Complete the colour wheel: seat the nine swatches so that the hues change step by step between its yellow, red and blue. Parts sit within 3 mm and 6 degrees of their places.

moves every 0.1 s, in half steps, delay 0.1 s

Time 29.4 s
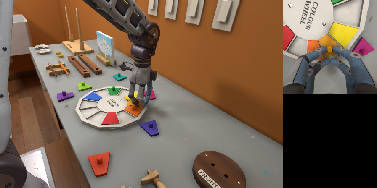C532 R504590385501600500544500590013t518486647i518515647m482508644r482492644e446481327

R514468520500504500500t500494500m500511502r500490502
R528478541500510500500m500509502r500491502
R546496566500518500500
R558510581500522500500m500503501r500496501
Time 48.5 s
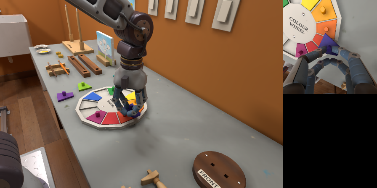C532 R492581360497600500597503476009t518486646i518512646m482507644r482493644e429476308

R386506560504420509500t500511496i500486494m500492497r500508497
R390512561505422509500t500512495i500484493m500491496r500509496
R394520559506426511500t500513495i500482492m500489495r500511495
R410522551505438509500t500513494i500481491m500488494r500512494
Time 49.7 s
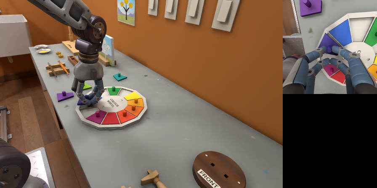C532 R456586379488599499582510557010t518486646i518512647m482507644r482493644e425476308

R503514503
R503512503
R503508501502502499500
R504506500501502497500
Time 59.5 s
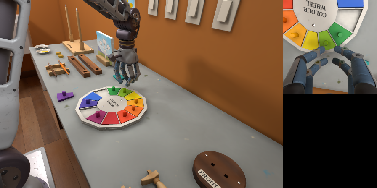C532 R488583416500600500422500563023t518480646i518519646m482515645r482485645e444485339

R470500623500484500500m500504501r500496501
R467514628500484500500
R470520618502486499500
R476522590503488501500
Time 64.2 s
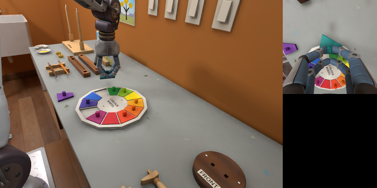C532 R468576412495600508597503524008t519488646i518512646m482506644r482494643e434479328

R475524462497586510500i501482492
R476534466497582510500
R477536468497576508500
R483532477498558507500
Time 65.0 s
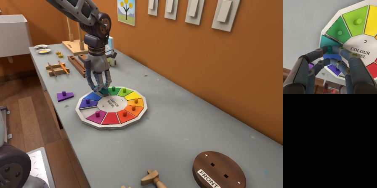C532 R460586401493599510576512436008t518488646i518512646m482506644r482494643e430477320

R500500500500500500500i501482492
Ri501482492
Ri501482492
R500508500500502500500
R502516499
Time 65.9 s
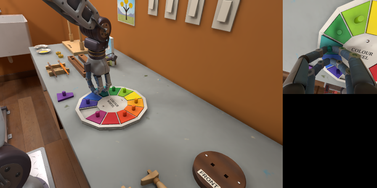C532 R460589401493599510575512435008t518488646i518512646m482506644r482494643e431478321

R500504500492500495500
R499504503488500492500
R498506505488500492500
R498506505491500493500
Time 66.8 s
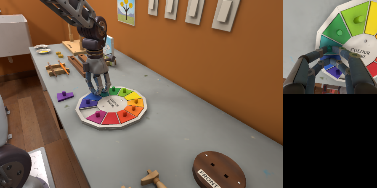C532 R460590401500600501575500434008t518488646i518512646m482506644r482494643e431479326

R500502500t501500500i500499500m500499500r500501500
Rt500499500i500501500m500501500r500499500
R500500500
R500496500t500499500i500501500m500501500r500499500
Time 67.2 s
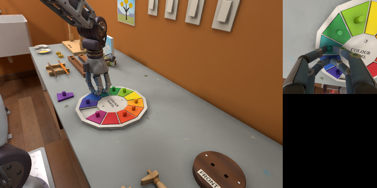C532 R460591401500600501575500434011t518486646i518514646m482507644r482493644e431479326

R498492501
R496480500t500495500i500505500m500505500r500495500
R487470499t500493500i500506500m500510501r500490501
R461468493500496500500t500495500m500511502r500489502
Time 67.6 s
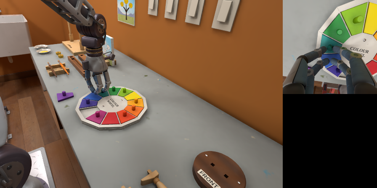C532 R460588401500600501575500434017t518483646i518517646m482510644r482490644e430478325

R431476488500492500500i500503500
R404488483500490500500m500505501r500495501
R389498482500488500500m500503501r500497501
R384508482498488501500
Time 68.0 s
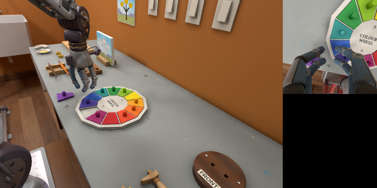C532 R444584398501600501579500439025t518480646i518520647m482519646r482481646e426477317

R393514483498490501500
R418514486501492502500
R445512491501494502500
R473508495
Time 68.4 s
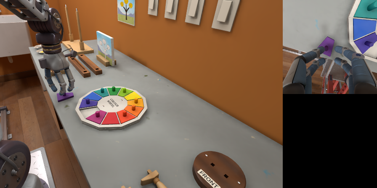C532 R424586395501600501583500444025t518480646i518521647m482521647r482479647e422476313

R491504499
hold
hold
R498514501
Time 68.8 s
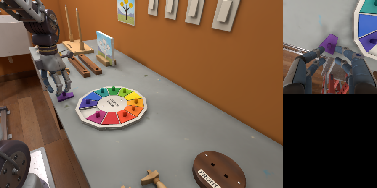C532 R422587395500600501584500445025t518480646i518521647m482521647r482479647e422476313

R498530501
R498530501
R500520500
R500510500
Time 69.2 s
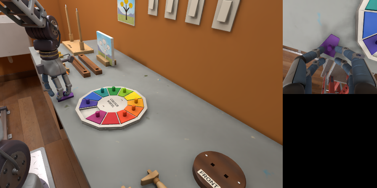C532 R422591395500600500583500445025t518480646i518521647m482521647r482479647e422476316

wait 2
Ri500498500m500498500r500502500
Rt500504501i500495500m500495500r500505500
Rt500507501i500492500m500495500r500508500
Rt500507500i500495500m500495500r500505500
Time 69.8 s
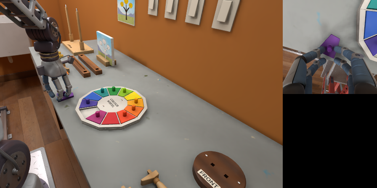C532 R422592395500600500584500445020t518482647i518518647m482518647r482482647e422477317

Rt500505500i500495500m500495500r500505500
Rt500504500i500496500m500495500r500504500
Rt500504499i500493498m500494498r500506498
Rt500508496i500488494m500491495r500510495
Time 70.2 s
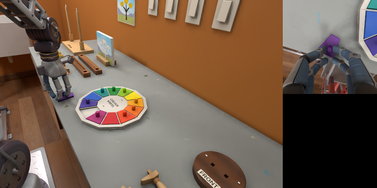C532 R422592395500600501584500445011t518487647i518514647m482512647r482488647e422477317

R500498500t500509496i500486494m500490495r500510495
R500488500i500488495m500494497
R501474497t500511495i500485494m500492497r500508497
R513458489498498501500
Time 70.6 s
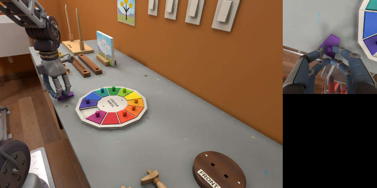C532 R422591395500600501584500445009t518488647i518512646m482507643r482494643e422476316

R528446477499496503500r500508497
R553448459498494505500
R572460443496492506500
R586478433494490507500t500512495i500484493m500491496r500509496
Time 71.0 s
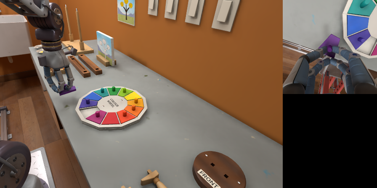C532 R430581388498600499585502448008t518488646i518512646m482507644r482495644e422476306

R589492430495490508500t500513495i500482492m500489495r500511495
R587506431495490508500t500514494i500480491m500487494r500512494
R580514435494490507500
R562522449495492504500m500488494
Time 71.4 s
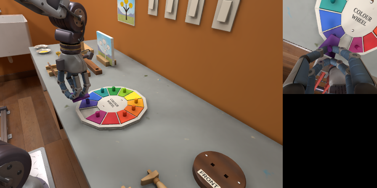C532 R447579374491600496589506454008t518488646i518512646m482506644r482495644e420476298

R542528465496494501500i500481492m500489495
R521528483
R509522495t500513494r500511495
Ri500482492m500490495r500510495
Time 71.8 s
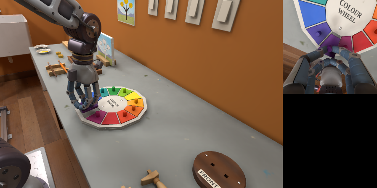C532 R455585368490599494590506457008t518488646i518512646m482506644r482495644e421476300

R500504500
Rt500512494
hold
hold
R500506500
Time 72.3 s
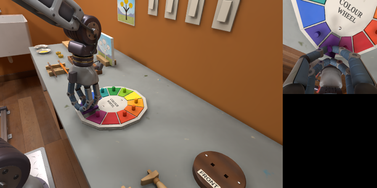C532 R455585368490599493590506457008t518488646i518512646m482506644r482495644e421476301

R502514499t501514494i500480491m500488494r500512494
R502516499
R503512501
R503506503
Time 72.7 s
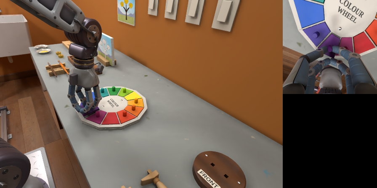C532 R455588368490599493590506457008t519489646i518512646m482506644r482495644e422476302

R503504503503500497500
R500506500505500492500
R497508499508500488500
R497508499508500488500t500513495m500489495r500511495
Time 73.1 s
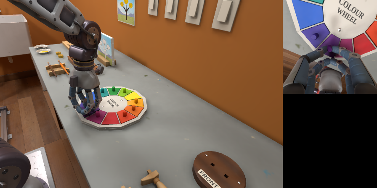C532 R456589368493600495590504457008t519489646i518512646m482506644r482495644e421476302

R495506498509500490500
R497504499t500513494i500481492
R500502500501500497500t500512494i500482492m500490495r500510495
Rt500511495i500484493m500491496r500509496
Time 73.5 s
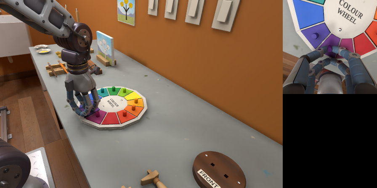C532 R455590368500600501590501457008t519488647i518512646m482506644r482495644e419476297

R500500500m500492496r500508496
Rt500508496i500488495m500494497r500506497
R500502500t500503499i500496499m500498499r500502499
Rt500499500i500501500m500500499r500499500
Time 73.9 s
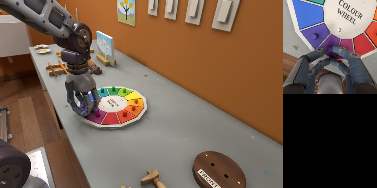C532 R455590368500600500590500457008t518488647i518513646m482507644r482495644e419476297

Rm500501500
R500500500t500499500
R500496500i500501500m500501500r500499500
R500490500t500497500i500503500m500503500r500497500
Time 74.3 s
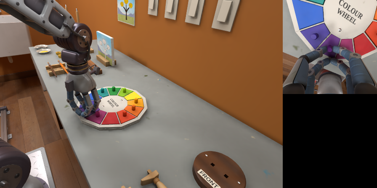C532 R455591368500600500590500457012t518486647i518514647m482508644r482493644e419476297

R500472500t500494500i500507500m500508501r500491501
R500452500t500491500i500509500m500512502r500486502
R498430494t500490500i500510500m500515502r500484502
R494420489t500489500i500511500m500515502r500485502
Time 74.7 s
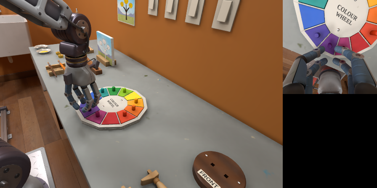C532 R455583368500600500590500457027t518479647i518522647m482517645r482483646e418476294

R490416480i500507500m500511501r500489501
R486424473
R486442473
R490462480
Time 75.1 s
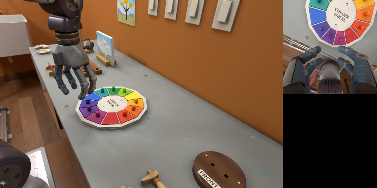C532 R453567363500600501590500457044t518470647i518530647m482530647r482470647e412478283

R496482489
hold
R500500500
hold
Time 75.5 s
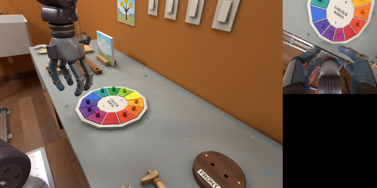C532 R452563361500600500590500457044t518469647i518530647m482530647r482470647e410479279

hold
hold
hold
hold
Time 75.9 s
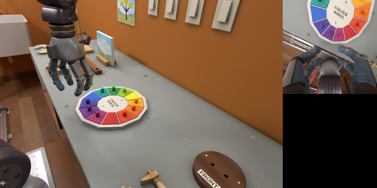C532 R452563361500600500590500457044t518469647i518530647m482530647r482470647e410479279

hold
hold
hold
hold
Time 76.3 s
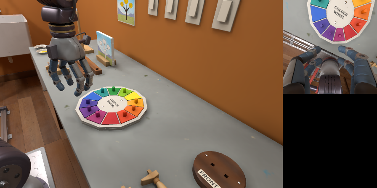C532 R452563361500600500590500457044t518469647i518530647m482530647r482470647e410479279

done
